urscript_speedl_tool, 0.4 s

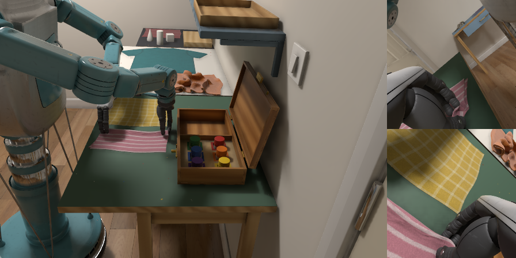R -79 564 958, 0 95 -31, 12 31 94, 14, tips 16 31 124, 21 58 126, 3 60 126. L -293 564 953, 1 95 -31, -16 31 94, 14, tips 16 -33 123, 21 -64 125, 4 -61 126. Base. Camera 583, 2 50 87, 100 -5 0

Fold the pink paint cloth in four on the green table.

speedl(in_tool([0.006, 0.036, -0.021, 0.00, 0.00, 0.00]), a=5) # right
rq_move(111) # right
set_thumb([0.002, -0.003, -0.003]) # right
set_index([0.002, 0.025, -0.006]) # right
set_middle([0.003, 0.025, -0.005]) # right
speedl(in_tool([-0.005, 0.035, -0.021, 0.00, 0.00, 0.00]), a=5) # left
rq_move(109) # left
set_thumb([0.000, 0.016, -0.002]) # left
set_index([0.000, -0.013, 0.000]) # left
set_middle([-0.001, 0.001, -0.006]) # left
set_base([0.000, 0.000, 0.000])
